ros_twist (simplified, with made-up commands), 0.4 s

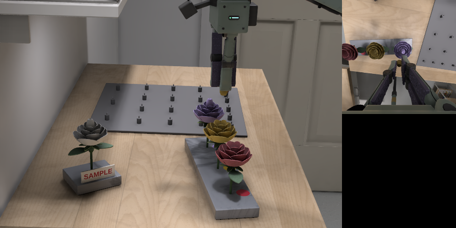R 612 162 1009, 0 -1 -100, 13 -99 0, 11. Base. Camera 702 1134 1327, 0 -93 -37, -100 -1 3

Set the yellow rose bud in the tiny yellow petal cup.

twist: {linear: {x: 0.015, y: 0.160, z: -0.028}, angular: {x: 0.00, y: 0.01, z: 0.07}}
gripper: {position: 0.010}
cmd_vel: {linear: {x: 0.000, y: 0.000}, angular: {z: 0.000}}
